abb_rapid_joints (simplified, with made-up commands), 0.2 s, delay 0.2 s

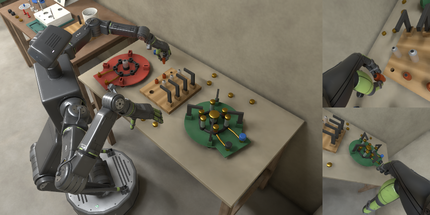R joints 62 107 -22 133 -76 82 -145, 298 -360 1154, 1 1 -100, 100 -1 1, 96, tips 15 -12 123, 21 106 124, 4 106 125, -13 107 122, -28 104 102. L joints 89 42 -94 80 72 -51 29, 632 211 943, 1 0 -100, -96 26 -1, 15, tips 15 -31 124, 24 -62 125, 7 -61 125, -10 -41 57, -21 -41 52. Torso joints 407. Base. Camera 113 -1066 2082, 23 61 -76, 91 -41 -6
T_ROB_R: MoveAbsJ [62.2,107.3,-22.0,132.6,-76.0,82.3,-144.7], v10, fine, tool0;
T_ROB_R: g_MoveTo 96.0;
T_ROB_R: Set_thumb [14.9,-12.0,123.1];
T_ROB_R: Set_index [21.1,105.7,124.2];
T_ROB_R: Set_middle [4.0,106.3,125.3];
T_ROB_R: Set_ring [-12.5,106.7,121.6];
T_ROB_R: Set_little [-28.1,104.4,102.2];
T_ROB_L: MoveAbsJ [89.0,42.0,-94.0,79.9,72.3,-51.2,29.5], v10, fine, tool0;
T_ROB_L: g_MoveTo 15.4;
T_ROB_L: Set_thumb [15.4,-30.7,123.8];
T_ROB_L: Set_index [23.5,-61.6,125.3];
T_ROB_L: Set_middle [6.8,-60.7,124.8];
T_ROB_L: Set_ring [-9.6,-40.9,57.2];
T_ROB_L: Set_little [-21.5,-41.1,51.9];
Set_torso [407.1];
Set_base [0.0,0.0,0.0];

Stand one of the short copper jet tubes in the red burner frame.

T_ROB_R: MoveAbsJ [62.3,107.4,-22.4,132.7,-76.0,82.1,-144.7], v10, fine, tool0;
T_ROB_L: MoveAbsJ [91.5,62.7,-92.6,99.3,72.5,-55.3,30.9], v500, fine, tool0;
T_ROB_L: g_MoveTo 0.8;
T_ROB_L: Set_thumb [17.5,-53.5,115.7];
T_ROB_L: Set_index [21.9,-50.0,121.2];
T_ROB_L: Set_middle [6.0,-49.8,119.8];
T_ROB_L: Set_ring [-10.4,-42.6,56.0];
T_ROB_L: Set_little [-21.2,-41.3,51.5];
Set_torso [408.3];
